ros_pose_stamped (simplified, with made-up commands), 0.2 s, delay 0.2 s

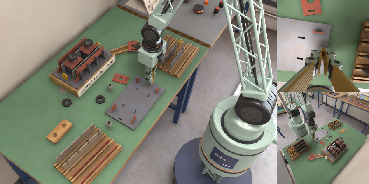R 34 -491 870, -5 0 -100, -100 1 5, 4. Base. Camera 878 -60 2001, -52 -31 -80, -54 84 3
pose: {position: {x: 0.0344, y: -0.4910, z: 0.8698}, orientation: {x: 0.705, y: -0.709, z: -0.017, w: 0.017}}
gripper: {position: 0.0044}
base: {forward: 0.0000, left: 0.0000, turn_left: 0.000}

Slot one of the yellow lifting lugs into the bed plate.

pose: {position: {x: 0.0317, y: -0.4911, z: 0.8638}, orientation: {x: 0.705, y: -0.710, z: -0.004, w: 0.003}}
gripper: {position: 0.0000}
base: {forward: 0.0001, left: 0.0000, turn_left: 0.000}
